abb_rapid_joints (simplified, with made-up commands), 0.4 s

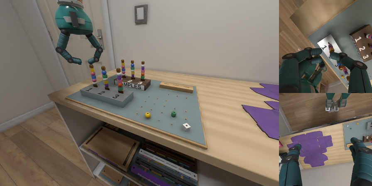R joints 134 73 -66 108 128 -110 -16, 370 -172 388, 0 0 -100, 0 100 0, 126, tips 0 -75 146, 12 74 147, -12 74 147. L joints 71 111 -56 128 -77 77 11, 346 392 125, -3 2 -100, 89 -46 -4, 18, tips 0 19 133, 12 -16 131, -12 -15 131. Torso joints 430. Base. Head 34 29. Camera 177 51 191, 73 49 -48, 56 -83 0
T_ROB_R: MoveAbsJ [134.1,72.9,-66.5,107.6,127.6,-109.9,-16.1], v10, fine, tool0;
T_ROB_R: g_MoveTo 126.1;
T_ROB_R: Set_thumb [0.0,-74.9,145.6];
T_ROB_R: Set_index [11.5,73.7,146.7];
T_ROB_R: Set_middle [-11.5,73.7,146.7];
T_ROB_L: MoveAbsJ [71.4,111.4,-55.9,127.7,-77.2,77.4,10.8], v10, fine, tool0;
T_ROB_L: g_MoveTo 17.8;
T_ROB_L: Set_thumb [0.0,19.3,133.3];
T_ROB_L: Set_index [11.5,-15.8,130.6];
T_ROB_L: Set_middle [-11.5,-15.4,130.6];
Set_torso [429.6];
Set_base [0.0,0.0,0.0];
Set_head [34.0,28.9];

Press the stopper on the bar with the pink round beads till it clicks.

T_ROB_R: MoveAbsJ [134.1,72.9,-66.4,107.7,127.6,-109.8,-16.1], v10, fine, tool0;
T_ROB_R: Set_index [11.5,73.6,146.8];
T_ROB_R: Set_middle [-11.5,73.6,146.8];
T_ROB_L: MoveAbsJ [72.1,109.1,-55.2,127.2,-77.6,79.2,12.5], v30, fine, tool0;
T_ROB_L: g_MoveTo 20.6;
T_ROB_L: Set_thumb [0.0,20.6,132.6];
T_ROB_L: Set_index [11.5,-15.2,130.5];
T_ROB_L: Set_middle [-11.5,-14.8,130.5];
Set_base [0.1,-0.1,0.0];
